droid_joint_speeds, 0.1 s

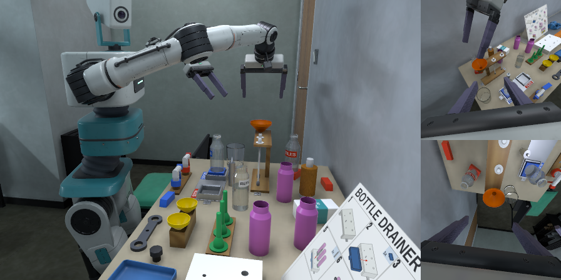R joints 110 12 -101 57 -50 67 -36, 601 49 328, 13 56 -82, -97 23 0, 128. L joints 141 65 -123 136 -88 43 30, 435 125 318, 53 -50 -68, -69 -73 0, 76. Torso joints 394. Base. Camera 337 -1082 483, 5 96 -28, 100 -6 -1

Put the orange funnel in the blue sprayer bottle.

[-0.13, 0.06, -0.04, 0.14, -0.08, -0.17, 0.00, 0.00, 0.00, -0.01, 0.00, -0.01, 0.00, 0.00, 0.00, 0.41, 0.000, 0.000, 0.000, 0.00]
